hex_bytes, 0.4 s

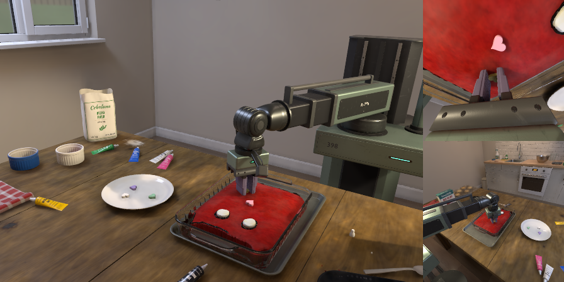R 104 433 810, 0 100 0, -92 0 -40, 17. Camera 495, 1 35 94, 100 -3 0

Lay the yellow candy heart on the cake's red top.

800800800800800800A76
